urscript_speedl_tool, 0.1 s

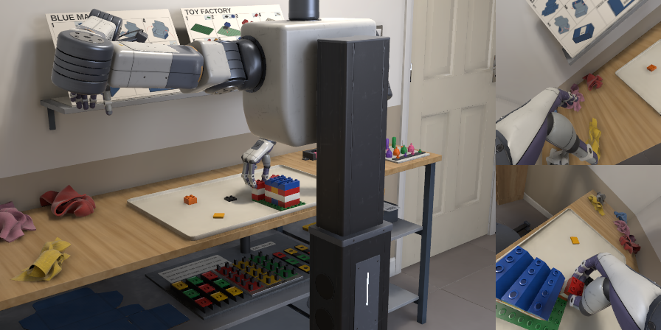R 17 591 1901, 0 100 0, -80 0 -60, 25, tips 15 25 124, 24 65 125, 7 66 124, -11 43 56, -22 42 50. L -374 260 1496, 0 100 0, 59 0 -81, 96, tips 15 12 123, 21 -106 124, 4 -106 125, -13 -107 122, -28 -104 102. Base. Camera 658, -1 27 96, 100 3 0

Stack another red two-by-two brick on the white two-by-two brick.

speedl(in_tool([0.006, -0.007, 0.011, 0.00, 0.00, 0.00]), a=5) # right
rq_move(227) # right
set_thumb([0.000, 0.000, 0.000]) # right
set_index([0.000, 0.000, 0.000]) # right
set_middle([0.000, 0.000, 0.000]) # right
set_ring([0.000, 0.000, 0.000]) # right
set_little([0.000, 0.000, 0.000]) # right
speedl(in_tool([0.000, 0.000, 0.000, 0.00, 0.00, 0.00]), a=5) # left
rq_move(0) # left
set_thumb([0.000, 0.000, 0.000]) # left
set_index([0.000, 0.000, 0.000]) # left
set_middle([0.000, 0.000, 0.000]) # left
set_ring([0.000, 0.000, 0.000]) # left
set_little([0.000, 0.000, 0.000]) # left
set_base([0.000, 0.000, 0.00])
